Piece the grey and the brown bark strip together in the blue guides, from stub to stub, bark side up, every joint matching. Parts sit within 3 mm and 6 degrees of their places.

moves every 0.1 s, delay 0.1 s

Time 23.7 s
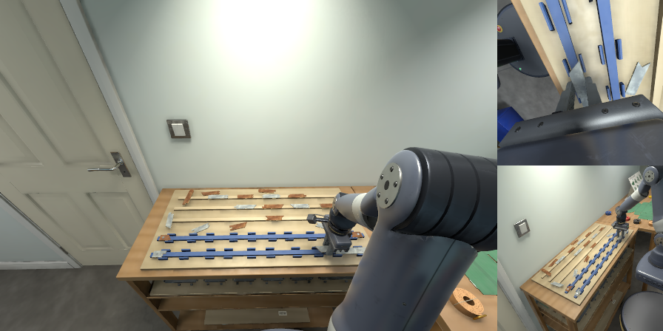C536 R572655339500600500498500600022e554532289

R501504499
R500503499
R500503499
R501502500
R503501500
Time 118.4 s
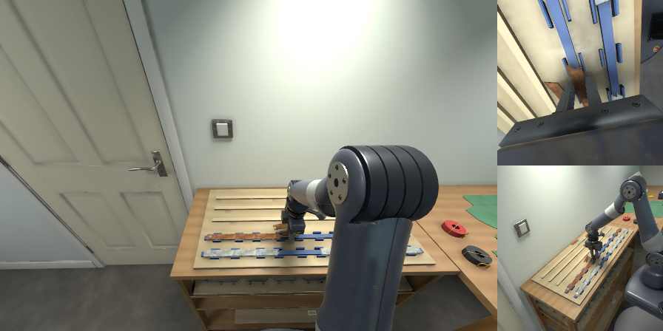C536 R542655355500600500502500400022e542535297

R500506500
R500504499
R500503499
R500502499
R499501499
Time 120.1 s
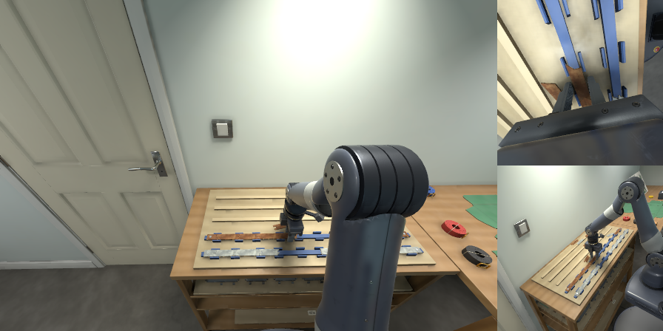C536 R541657355500600500503500400030e542536299

R514487511
R524492519
R536496529
R544499535
R549500539
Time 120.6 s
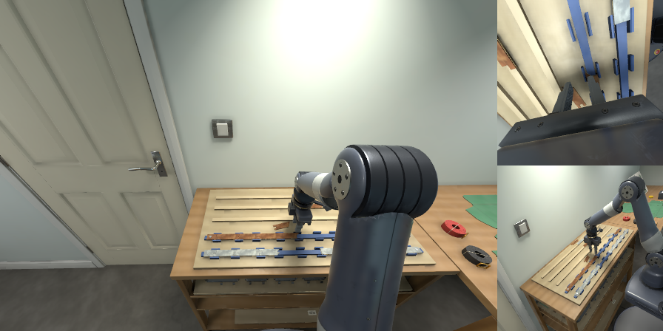C536 R551651363500600500503500400030e546537301

R550500541
R552500542
R552500542
R552499542
R551499541
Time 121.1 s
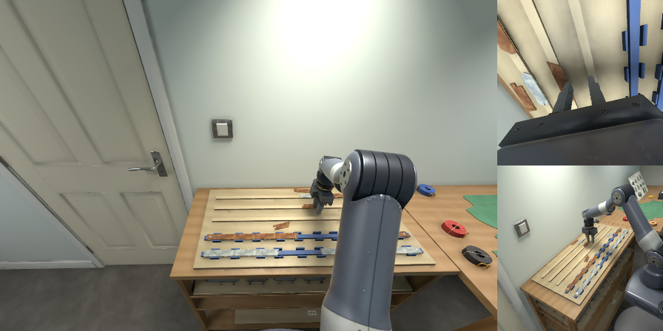C536 R578651386500600499502499400030e559550316

R547500538
R544500536
R535499529
R525499521
R516498513
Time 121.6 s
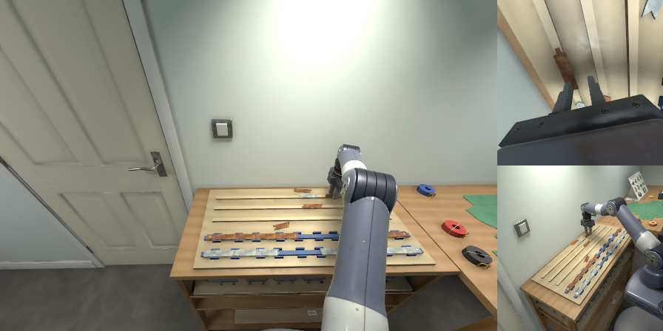C536 R602651405500600499502499400030e572573330

R509499507
hold
hold
hold
hold
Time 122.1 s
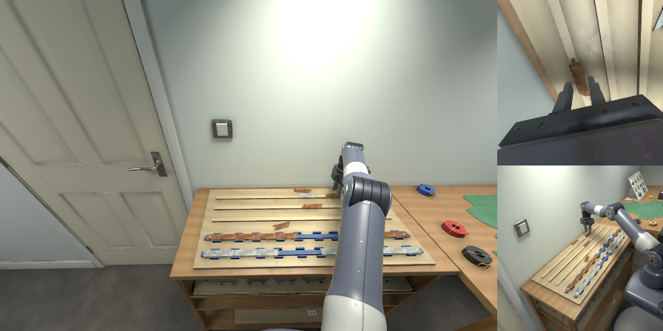C536 R607651410500600499502499400030e575580333

hold
R499499499
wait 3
R500503500
R499507500500501500500
R499510500
R500511499
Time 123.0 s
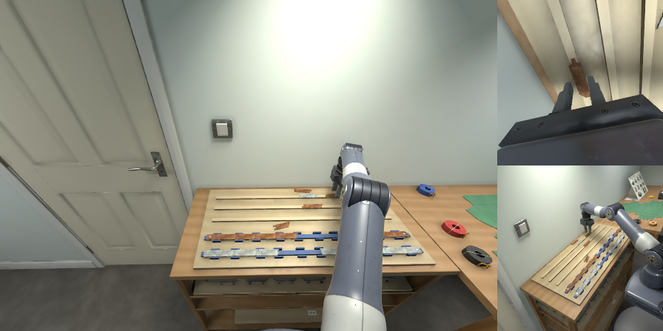C536 R606653410500600499501499400030e574581333

R500509499
R500506499
R500504499
R500502499
hold
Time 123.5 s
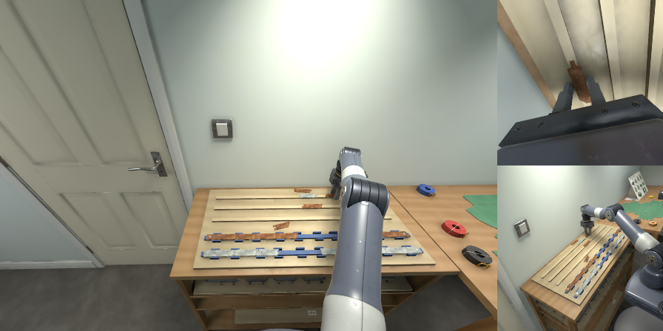C536 R606657410500600499501499400030e575582334

R500499499500500500485
hold
hold
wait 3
R500495500501500500504
R499491499
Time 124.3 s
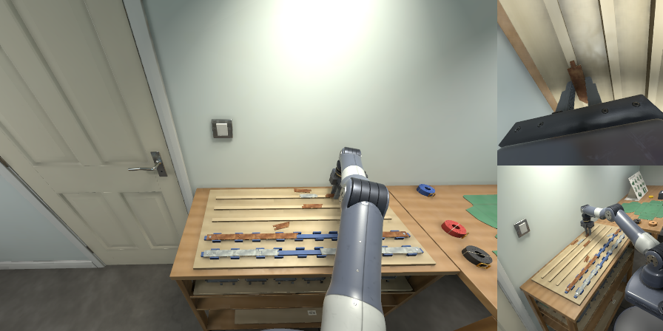C536 R607658410500600499501499400022e575582334

R498487497
R495486494
R488488486
R480491476
R471495464
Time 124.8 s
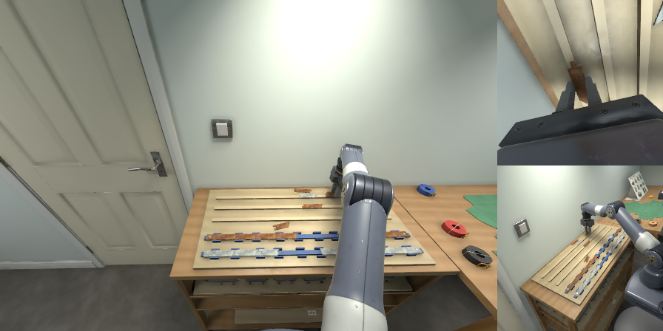C536 R604652407500600500501500400022e573575331

R464498456
R459499451
R458499448
R458500447
R457501448
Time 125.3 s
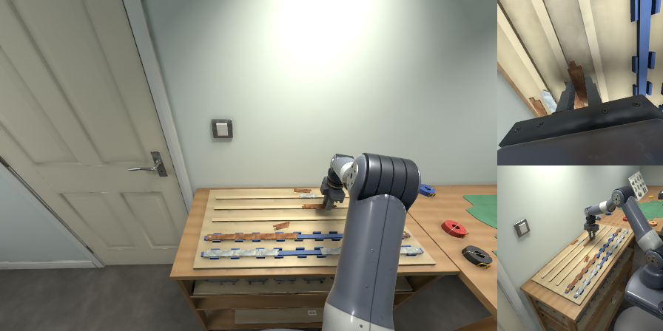C536 R585651384501600501502501400022e562550315

R459502450
R463503454
R470505463
R478505473
R487504483
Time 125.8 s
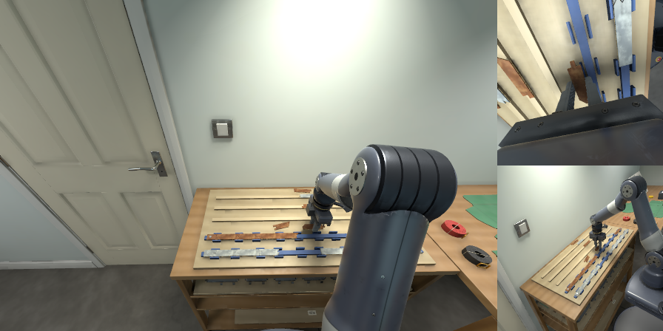C536 R565653360501600501502501400022e552537300

R493503490
hold
R500500499
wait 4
R501500500
hold
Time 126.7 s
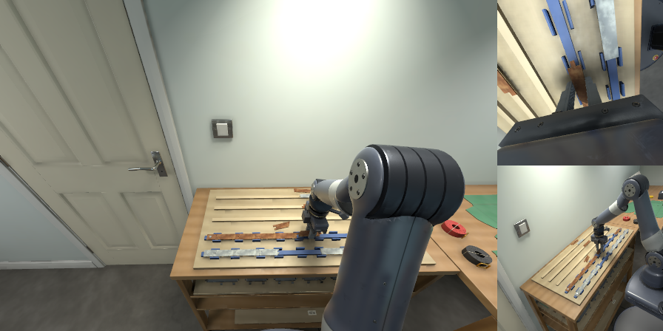C536 R561654355500600500502500400022e550536298

hold
hold
R500503499
R499506499
R499505499
R500504500
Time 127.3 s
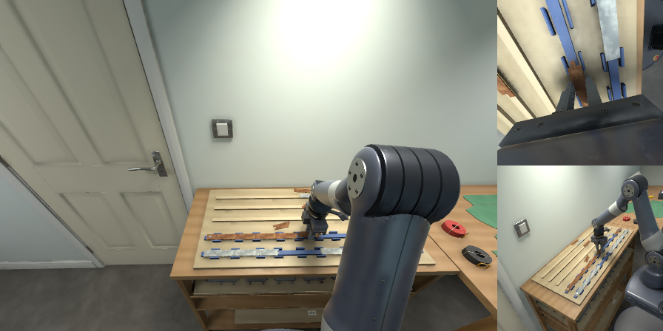C536 R561656355500600500502500400022e550536299

R500503499
R500503499
R499502499
R498501500
R498501500
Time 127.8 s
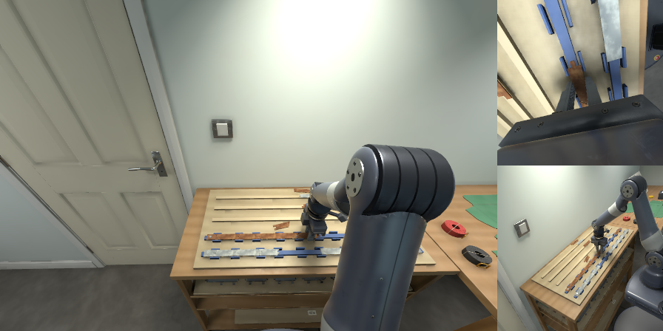C536 R560658355500600500502500400022e550537300

R500502499500500500510
R500501499500500500508
hold
hold
hold
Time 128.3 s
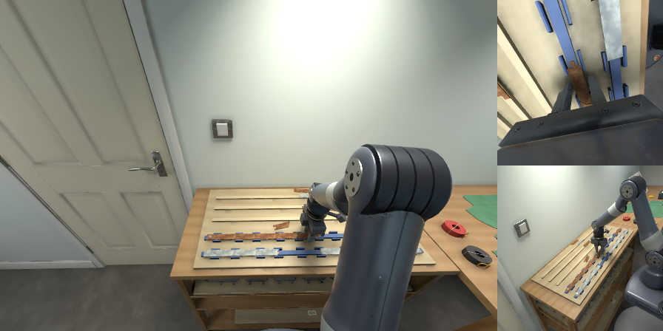C536 R560658355500600500502500400032e550537300

hold
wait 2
R501495500
R501491500
R501487502
R502486506
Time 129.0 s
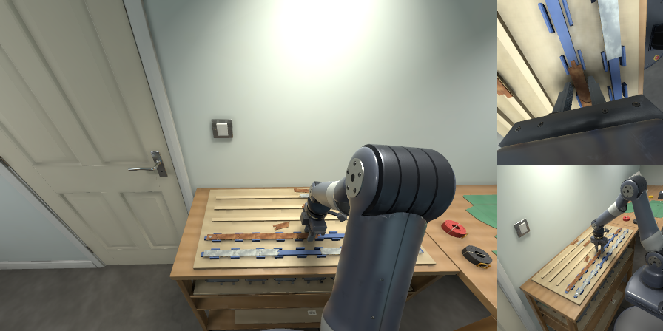C536 R560656355500600500502500400030e550537299

R505487517
R508491528
R512496542
R515499553
R517500558
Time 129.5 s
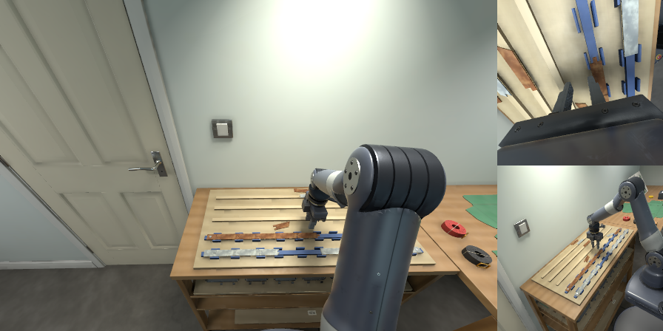C536 R563651368500600500502500400030e551540304

R517500561
R516500559
R515500554
R512499542
R509499531
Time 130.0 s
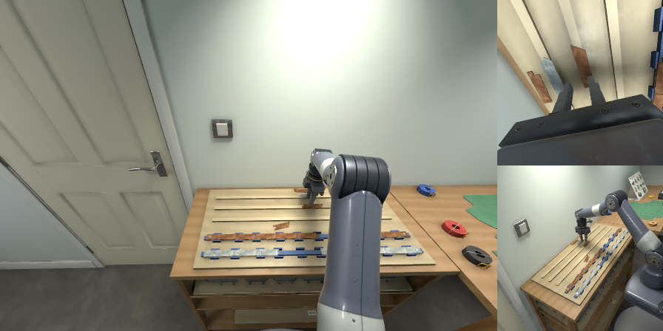C536 R572651399500600499501499400030e557558325

R506499520
R503499510
R501499503
hold
hold
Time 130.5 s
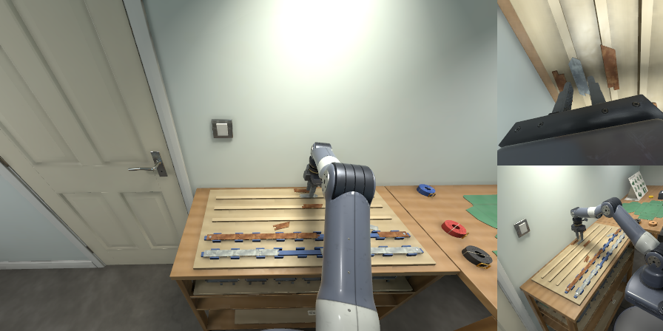C536 R575651409501600500501500400030e558567331

hold
R500503499
R500507499
R500510499
R500511499
R500510499
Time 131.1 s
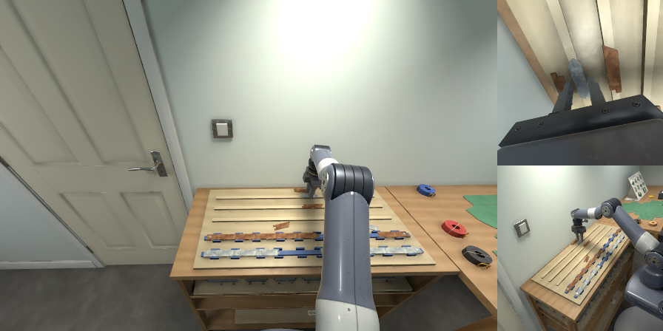C536 R575655409501600500501500400030e558568331

R500507499
R500503500
R500501500
hold
R500500499500500500485
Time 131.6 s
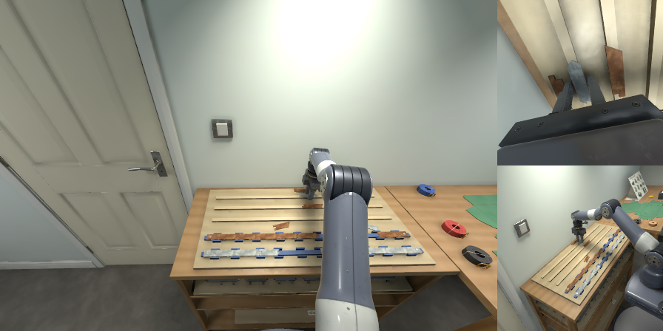C536 R575658409501600500501500400030e558569332

hold
hold
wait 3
R500495499500500500504
R500491499
R499487497
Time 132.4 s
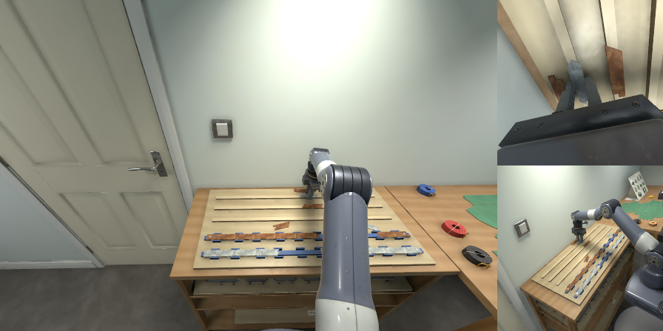C536 R575657409501600500501500400022e558569332

R498486493
R493488484
R487492474
R481495462
R477497453
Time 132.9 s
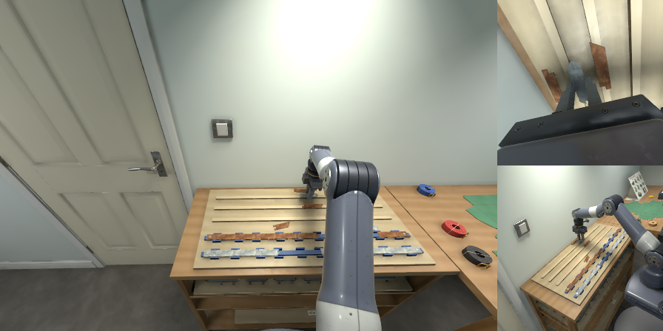C536 R571652403501600500502500400022e556561327

R475499448
R474499446
R473499445
R473499443
R472500443
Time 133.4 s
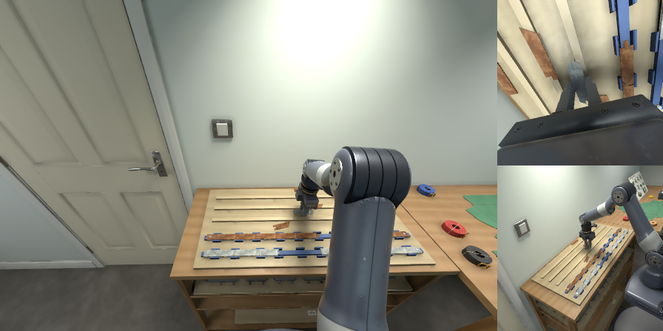C536 R558651376501600500502500400022e549543309

R473501445
R474502447
R477504452
R482505462
R487505472
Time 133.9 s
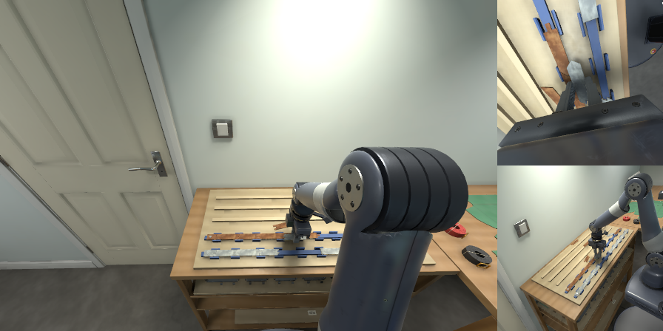C536 R544653347501600500502500400022e543532291

R492504482
R495503490
hold
R500500499
hold
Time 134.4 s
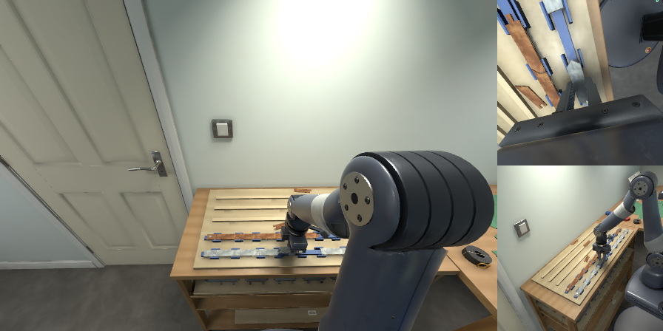C536 R540655339500600500502500400022e541531286

hold
R501503499
R501506499
R500506500
R500505500
R500504500
R500503499
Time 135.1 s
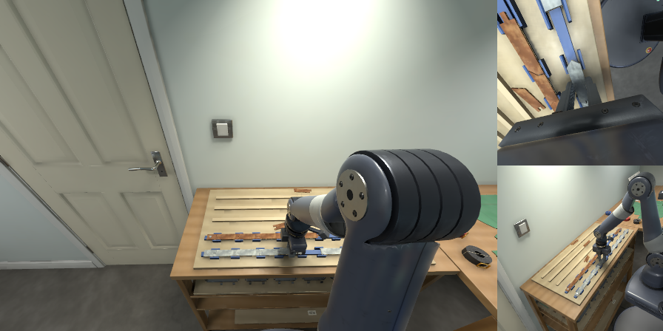C536 R539657339500600500502500400022e541531289

R499501500
R498501500
R499501500
R500502499
hold
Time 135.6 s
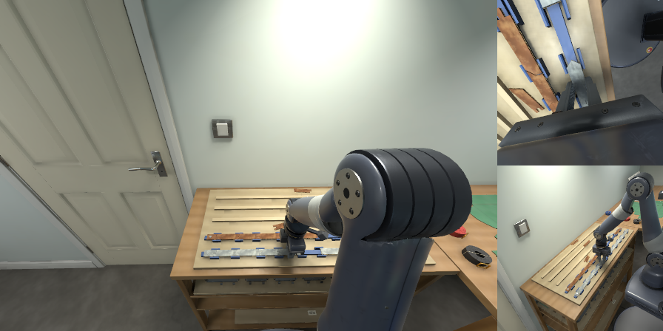C536 R539658339501600500502500400022e541532290

hold
R501502499500500500510
R501502499500500500508
hold
hold
R500499500
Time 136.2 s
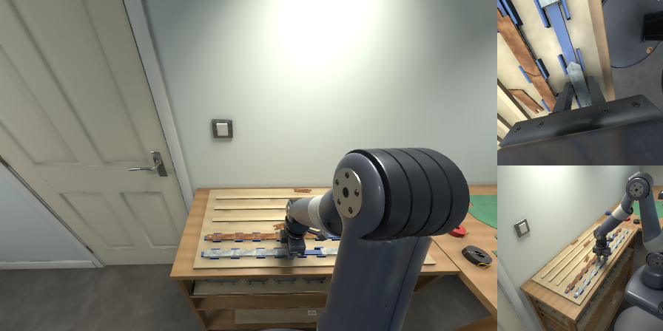C536 R539659339501600500502500400030e541532290

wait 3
R501495499
R501490500
R500487502
R500486506500498500469
R499488517499495500500
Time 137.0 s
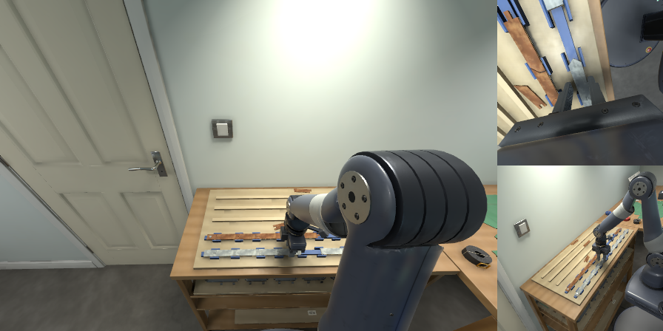C536 R539655339501600500502500400030e541531287

R498492529498493500500
R497498541497490500500
R497502546496489499500
R498503542496490499500
R498503532498492500500
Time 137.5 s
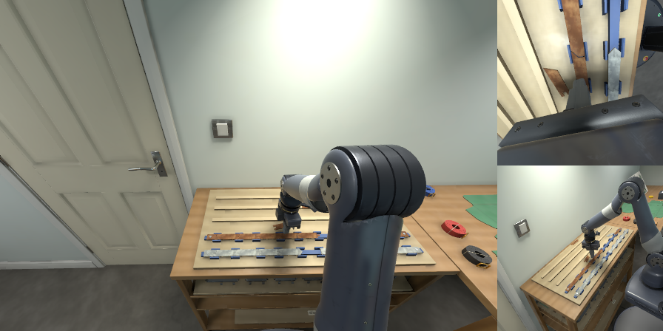C536 R537652358502600494518494402000e540536298

R499502520499494501500
R500501510
R501500504501499500500
hold
hold
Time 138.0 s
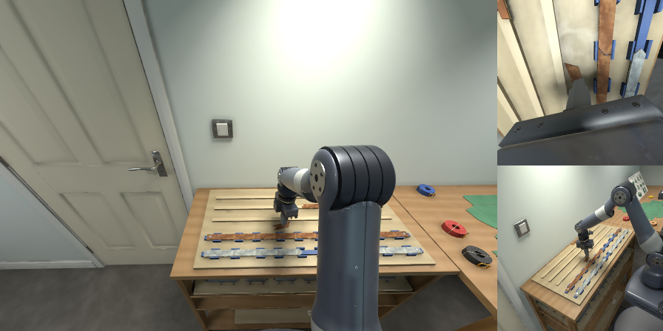C536 R537653367502600493525493403000e540541307

hold
hold
R500504498
R500508498
R501510499
R501510499
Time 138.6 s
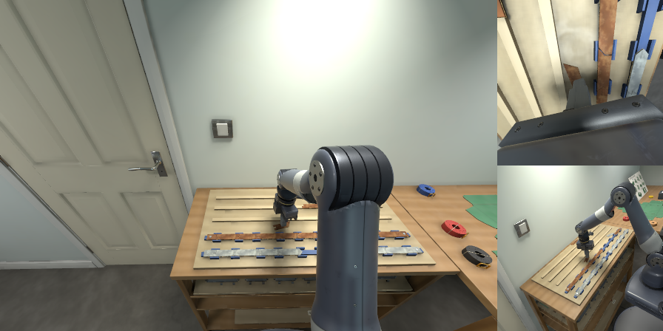C536 R537656366502600493525493403000e540541307

R501507498
R500505499500500500500
hold
R501501499
R501501498
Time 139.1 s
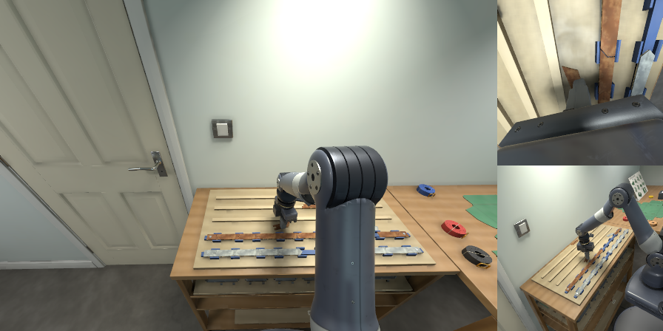C536 R537659366502600493525493403000e539543309

R502501496
R502501494
R502501493
R502501494
R502500495
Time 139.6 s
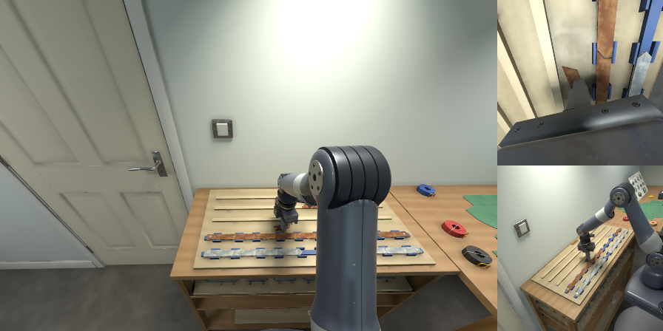C536 R538659365502600494525493403000e540542308

R501498496
R501495498500500500531
R501490502502500501500
R501487505505500501500
R501489505505500501500
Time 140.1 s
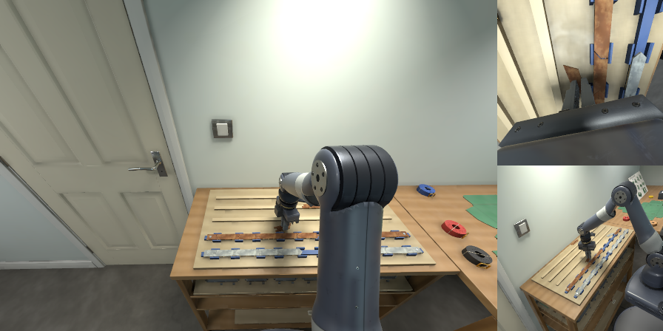C536 R538656364501600495525495403012e540541306

R501492504503500501500
hold
R501498500501500500500
hold
hold
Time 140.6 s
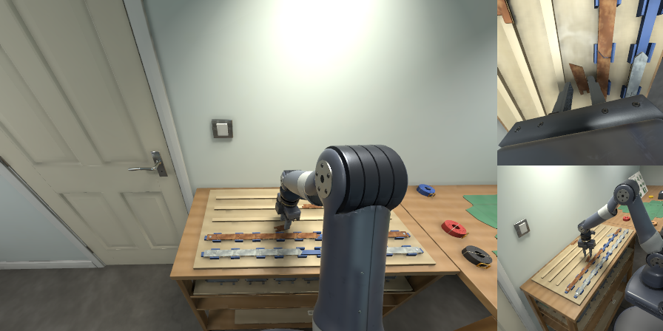C536 R538653366500600500525500403031e541539304

R500504499
R500508499
R500510499
R500511499
R500510499
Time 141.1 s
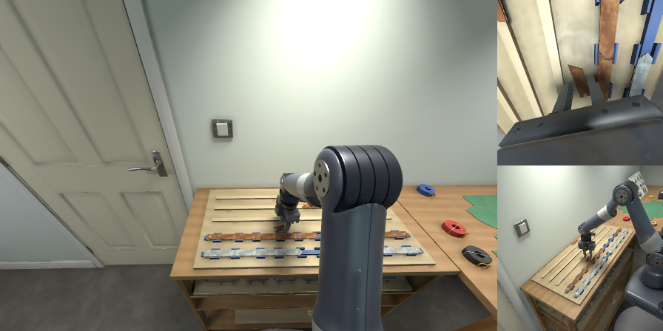C536 R538657366501600500525500403031e540540305

R501507499
R501504499
R501502499
hold
R500500499500500500485
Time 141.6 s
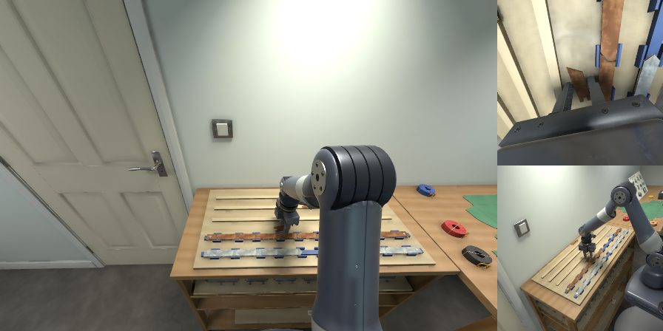C536 R538660366500600500525500403031e540541307

hold
hold
hold
hold
R501500499500500500493
R501500499500500500504
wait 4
R500495500
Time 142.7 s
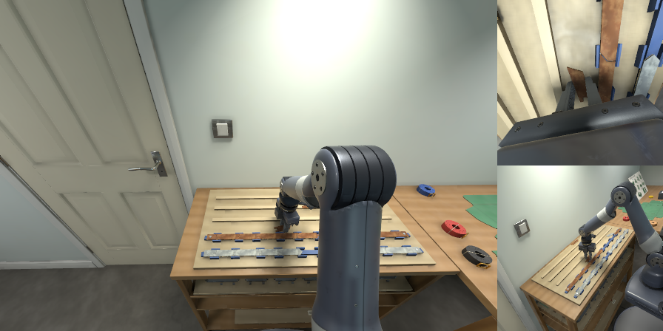C536 R538660366500600500525500403022e540541307

R501490499
R503484499
R507482498500501500500
R518485495500503500500
R531490492500505500500
